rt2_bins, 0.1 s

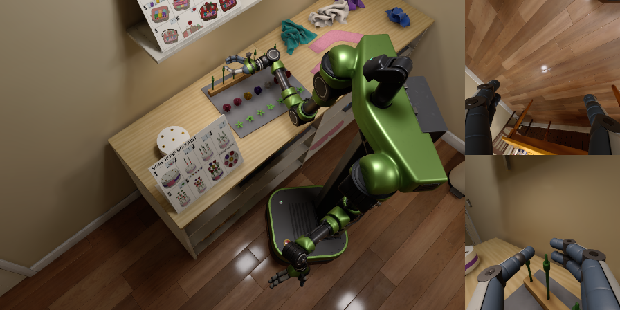R 461 -638 1027, 96 -27 -10, -27 -96 0, 24, tips 0 -21 145, 12 20 146, -12 20 146. L 281 427 804, 33 34 -88, -94 6 -33, 126, tips 0 75 145, 12 -74 147, -12 -74 147. Base. Camera 546 596 2367, -4 -46 -88, -100 8 1

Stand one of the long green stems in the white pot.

0 129 127 121 127 129 128 205 128 128 128 128 128 128 128 128 128 128 128 128 128 128 128 0 128 128 128 128 128 128 128 128 128 128 128 128
